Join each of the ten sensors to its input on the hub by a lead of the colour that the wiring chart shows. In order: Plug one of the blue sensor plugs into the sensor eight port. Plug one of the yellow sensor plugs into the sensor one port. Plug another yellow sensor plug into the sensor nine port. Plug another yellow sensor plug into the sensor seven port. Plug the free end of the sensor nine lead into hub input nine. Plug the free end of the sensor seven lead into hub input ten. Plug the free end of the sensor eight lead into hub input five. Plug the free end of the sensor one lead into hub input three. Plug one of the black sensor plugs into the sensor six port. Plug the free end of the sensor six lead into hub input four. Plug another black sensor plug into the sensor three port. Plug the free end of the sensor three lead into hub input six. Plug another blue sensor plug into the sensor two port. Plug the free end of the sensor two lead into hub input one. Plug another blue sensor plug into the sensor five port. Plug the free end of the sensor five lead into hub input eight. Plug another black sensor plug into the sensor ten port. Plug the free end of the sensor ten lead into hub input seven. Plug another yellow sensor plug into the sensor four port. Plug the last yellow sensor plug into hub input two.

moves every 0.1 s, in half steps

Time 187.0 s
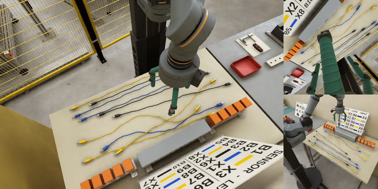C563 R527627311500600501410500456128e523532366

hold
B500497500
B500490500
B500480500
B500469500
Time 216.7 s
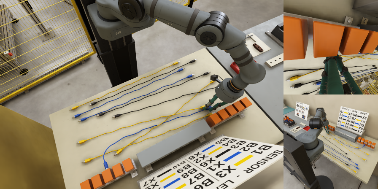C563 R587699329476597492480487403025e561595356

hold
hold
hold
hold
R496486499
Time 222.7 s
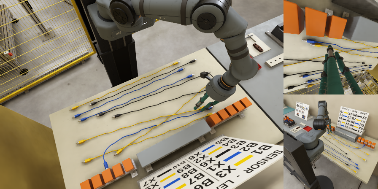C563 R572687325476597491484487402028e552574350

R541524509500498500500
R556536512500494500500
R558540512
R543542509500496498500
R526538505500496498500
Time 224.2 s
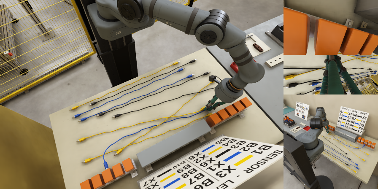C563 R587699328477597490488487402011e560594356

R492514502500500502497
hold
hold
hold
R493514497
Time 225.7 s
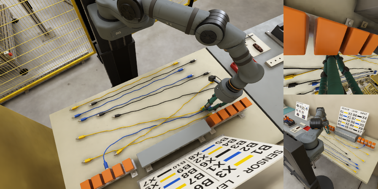C563 R586699328476597491488488401027e560594356

hold
hold
hold
hold
hold
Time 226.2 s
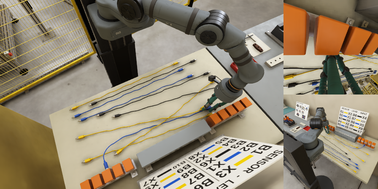C563 R586699328476597491488488401028e560594356

hold
R497486497
R496460499
R497426503
R491404504
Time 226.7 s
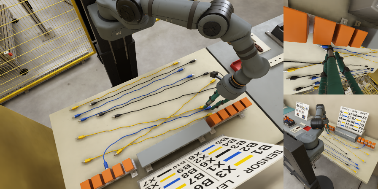C563 R586688328477597490489487401029e559585355

R477406499
R461428490
R447484483
R444536480
R455556481
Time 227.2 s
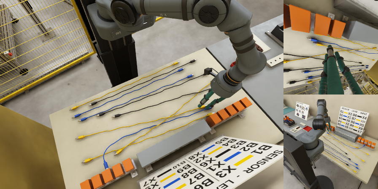C563 R574682325476597490489487401030e552571352

R471548488
R485526495
hold
R498500500
hold
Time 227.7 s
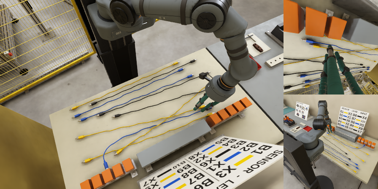C563 R571687324476597490489487401030e551574350

hold
hold
hold
hold
R516524515500506500500
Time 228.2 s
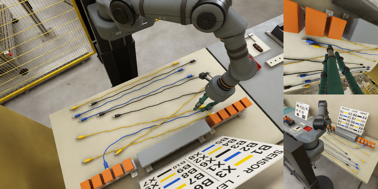C563 R571687324476597491488487402030e551574350

R531546530500512500500
R532556532498514500500
R523552521498512498500
R510538508500506498500
R504522501
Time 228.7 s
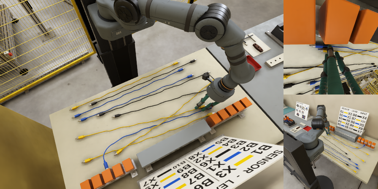C563 R577700330475596493479487403030e557587353

R502510500
hold
hold
R500504502500500500480
hold
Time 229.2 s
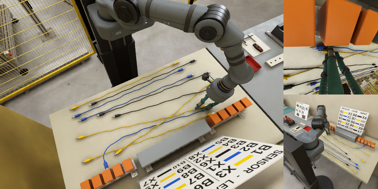C563 R577700329476597492478486403028e557587353

hold
hold
hold
R498502500
hold
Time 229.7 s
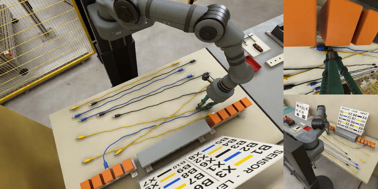C563 R578700330476597492478487403019e557587353

hold
R498498500
R498492500502502500500
R498484500502512500500
R498480500504522499500
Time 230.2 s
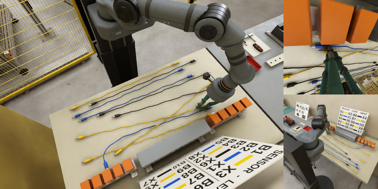C563 R577698330475597495472488405019e557586353

R500478502504530499500
R500476502506534499500
R498474502506536499500
R498474502506538499500
R498476500505538497500
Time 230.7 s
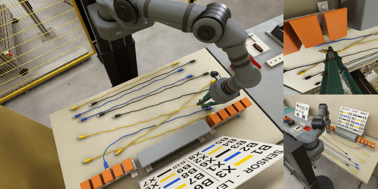C563 R577691330477597507442493419019e554583349

R498476500505536497500
R498476502506536499500
R499476504506536499500e478490482
R499476504506536499500e478488482
R497474503506538499500
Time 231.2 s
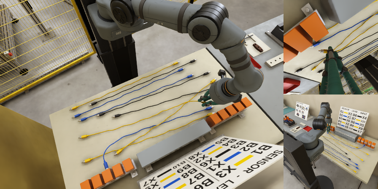C563 R577684331484597519418497443019e549579344

R497474503506538499500
R498476502506536499500
R498476502505536497500
R495476503505538497500
R495476503506538499500
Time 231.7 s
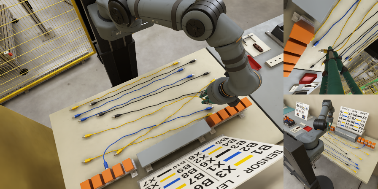C563 R576678332494596527403501476019e543572340

R493478504506536499500
R491484504506536499500
R487488505506536499500
R487494505504530499500
R489498505504522499500
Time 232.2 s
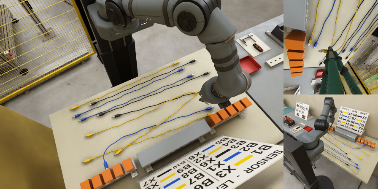C563 R573674333504595532400502507019e537565337

R495500503502512500500
hold
R502500500500500500500
hold
R500500500
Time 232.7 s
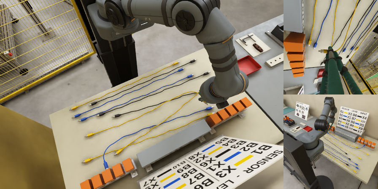C563 R573674333506595532401502510019e536564337

B500508500
B500521500
B500536500
B500548501
B500556501
